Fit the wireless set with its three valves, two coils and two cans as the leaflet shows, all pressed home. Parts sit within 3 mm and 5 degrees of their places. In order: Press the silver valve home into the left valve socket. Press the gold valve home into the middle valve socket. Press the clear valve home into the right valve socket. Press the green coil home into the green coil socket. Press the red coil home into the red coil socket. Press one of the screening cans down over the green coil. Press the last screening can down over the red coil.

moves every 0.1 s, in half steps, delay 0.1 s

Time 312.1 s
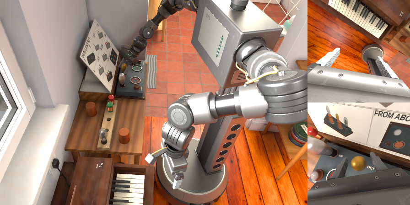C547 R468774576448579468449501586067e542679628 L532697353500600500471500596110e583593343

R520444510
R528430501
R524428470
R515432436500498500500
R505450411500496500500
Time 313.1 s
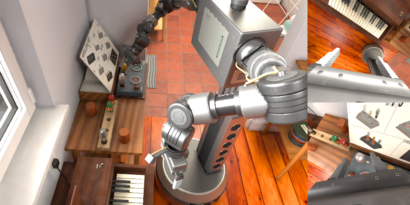C547 R472751547449580468446500584067e537677627 L532697353500600500471500596110e583593343

R488510393501496498500
R487514394501496498500e455562421
R487516394501496498500
R486516396500496500500
R487520394500496500500
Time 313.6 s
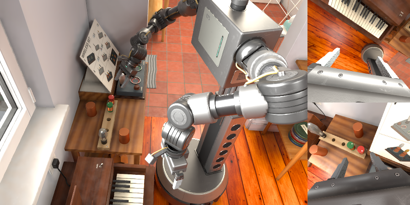C547 R468755518451580466443500582067e527695607 L532697353500600500471500596110e583593343

R487520394500496500500
R487520394500496500500
R486520396501496498500
R487520394501496498500
R486518396500496500500e471514408
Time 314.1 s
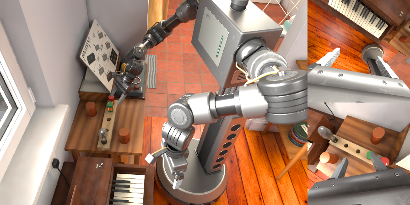C547 R465760490453581465440500580067e520707581 L532697353500600500471500596110e583593343

R486516396500496500500
R486514396500496500500
R489512395
R489510398500498500500
R490508408
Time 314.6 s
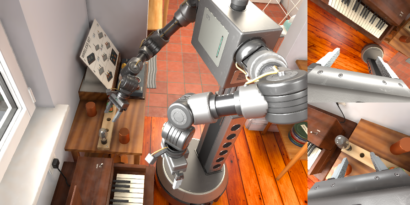C547 R461764462454581464438500578067e514710556 L532697353500600500471500596110e583593343

R491504425500498500500
R495502449e489486450
R496500469
R499500487
hold
